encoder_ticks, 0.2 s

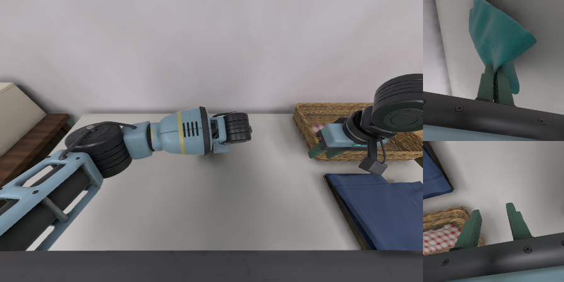R joints 142 69 -114 128 86 -78 59, 437 -315 195, 21 -1 -98, 1 100 0, 40. L joints 101 2 -89 83 41 -102 172, 567 0 102, 50 31 -81, -85 1 -53, 4. Torso joints 404. Base. Head 0 50. Camera 192 0 545, 64 0 -77, 0 -100 0
3659,2834,752,3502,3025,1161,2717,40,3199,2072,1036,2990,2509,889,4009,4,404,0,0,2048,2047,2616

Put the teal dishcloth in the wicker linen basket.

3661,2834,754,3502,3027,1159,2717,40,3156,2076,1060,3019,2480,859,4009,6,403,0,0,2048,2047,2617
